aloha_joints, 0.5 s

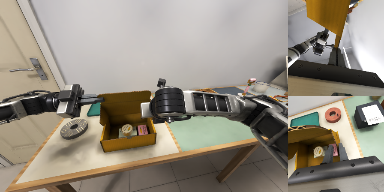R joints 79 36 -74 131 -135 102 84, 443 -102 157, 69 0 -72, -1 -100 -1, 19. L joints 93 59 -102 99 8 51 48, 454 91 245, 0 -100 0, 87 0 50, 2. Torso joints 282. Base. Camera 129 -15 430, 85 -15 -50, -17 -99 0
[1.629, 1.021, -1.778, 1.721, 0.137, 0.882, 0.842, 0.02, 1.383, 0.635, -1.291, 2.294, -2.358, 1.780, 1.473, 0.17, 0.282, 0.000, 0.000, 0.000]

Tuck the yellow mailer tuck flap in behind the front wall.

[1.624, 1.020, -1.778, 1.721, 0.138, 0.882, 0.838, 0.03, 1.450, 0.925, -1.264, 2.393, -2.190, 1.452, 1.195, 0.14, 0.283, 0.000, 0.000, 0.000]
